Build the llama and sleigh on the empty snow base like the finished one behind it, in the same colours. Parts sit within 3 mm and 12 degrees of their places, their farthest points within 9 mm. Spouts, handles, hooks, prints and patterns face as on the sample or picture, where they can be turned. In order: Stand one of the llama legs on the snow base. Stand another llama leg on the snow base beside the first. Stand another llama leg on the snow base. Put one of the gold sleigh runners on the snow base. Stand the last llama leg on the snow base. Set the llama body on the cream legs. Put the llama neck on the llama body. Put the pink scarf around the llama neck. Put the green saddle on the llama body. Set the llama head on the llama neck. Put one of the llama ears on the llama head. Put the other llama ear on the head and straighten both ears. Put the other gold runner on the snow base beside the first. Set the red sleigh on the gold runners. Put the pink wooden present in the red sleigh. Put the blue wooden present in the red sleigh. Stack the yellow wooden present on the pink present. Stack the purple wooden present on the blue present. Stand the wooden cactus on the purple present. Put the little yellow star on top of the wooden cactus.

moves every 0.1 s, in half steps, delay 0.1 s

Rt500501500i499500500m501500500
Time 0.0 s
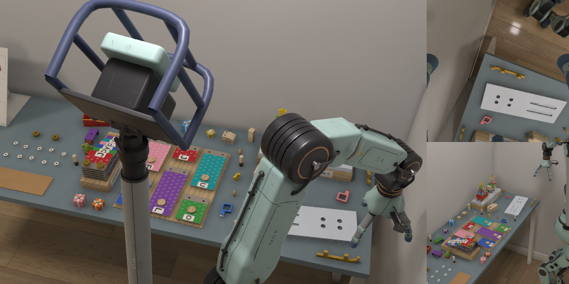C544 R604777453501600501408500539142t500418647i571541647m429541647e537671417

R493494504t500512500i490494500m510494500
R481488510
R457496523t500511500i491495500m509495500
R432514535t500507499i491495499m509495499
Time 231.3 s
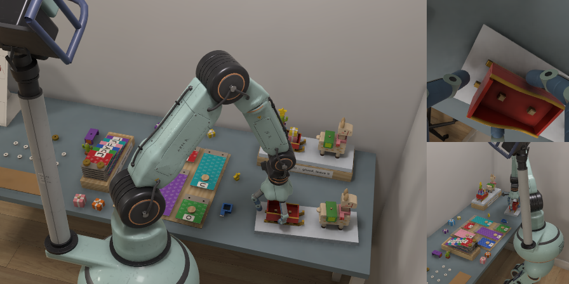C544 R547826507501600503599500486074t500455646i539523647m461522647e504688494

R469428519500490500500
R438444536498482500500
R407470552498472500500
R394484557500468500500
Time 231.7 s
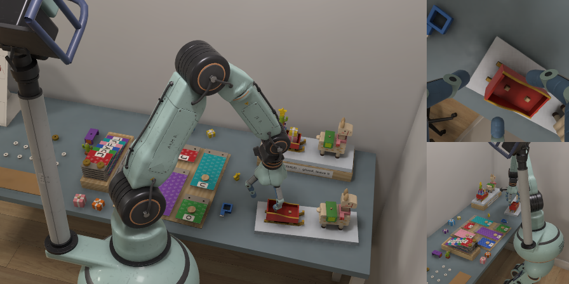C544 R536812513501600502600499496074t500455646i539523647m461522647e487678493

R390484556500466502500
R391486550500466502500
R388488547500466502500
R386488545500468500500
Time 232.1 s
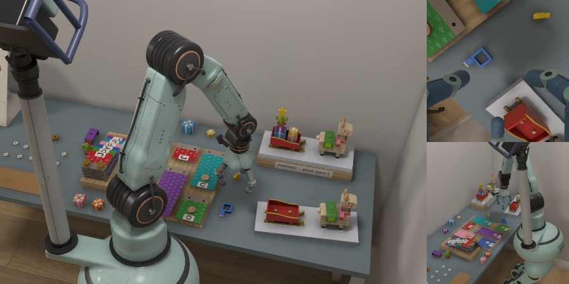C544 R512809524501600502598498521074t500455646i539523647m461522647e473673493

R383488542500466500500
R385490534500466502500
R383490531500464502500
R382490527500466502500
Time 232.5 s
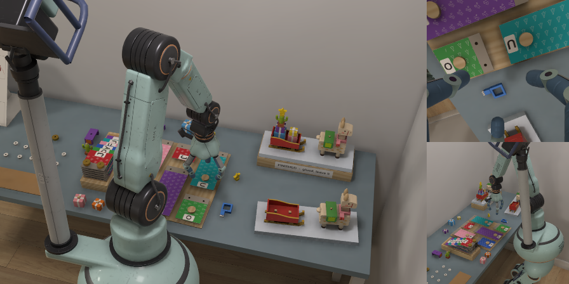C544 R486806532502600501589498546074t500455646i539523647m461522647e461670490

R379492522500466502500
R376494519500464502500
R379494514499466504500
R378494510499466504500
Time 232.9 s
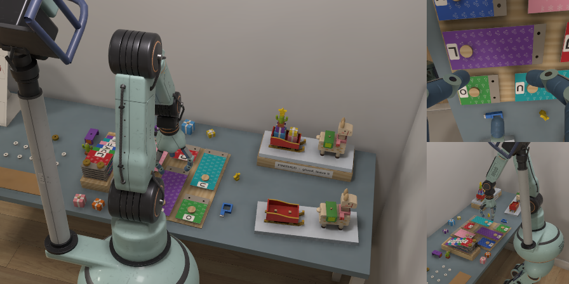C544 R460804536502600501574498567074t500455646i539523647m461522647e454669489

R377496507500464502500
R378498501500466502500
R375498499499466504500
R376500495499466504500
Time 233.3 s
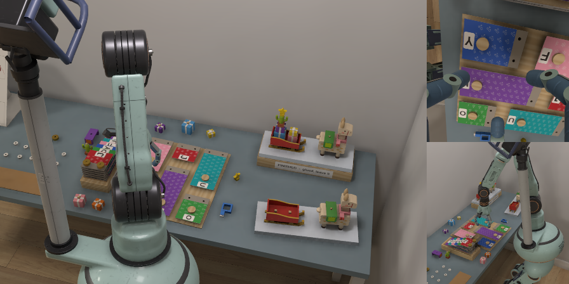C544 R433803536502600501554498584074t500455646i539523647m461522647e448669490

R375504490500466502500
R378508485500466502500
R379512481497466503500
R386530479497470503500
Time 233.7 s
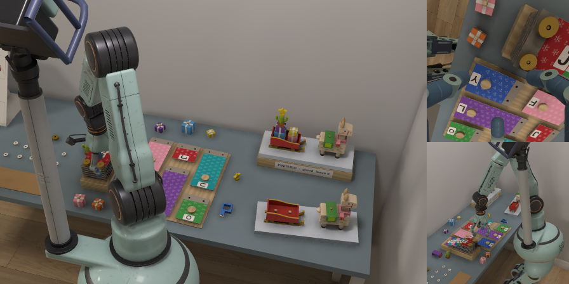C544 R409804534501600501534499594074t500455646i539523647m461522647e441671494

R400552480500474502500
R433574486500482502500
R466588494
R488574497499498504500
